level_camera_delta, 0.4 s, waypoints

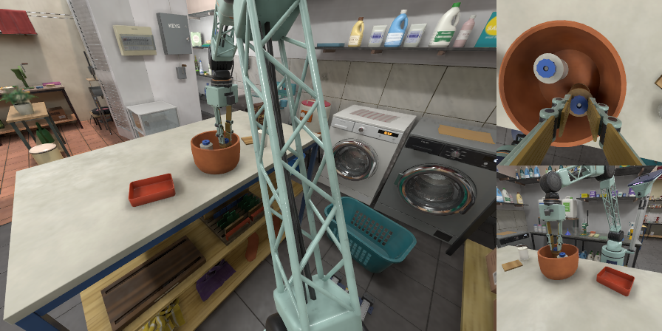R -114 380 860, -1 100 0, 65 1 76, 33. Camera 527, 0 53 85, 100 0 0

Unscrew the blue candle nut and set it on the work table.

R500500500501423500492
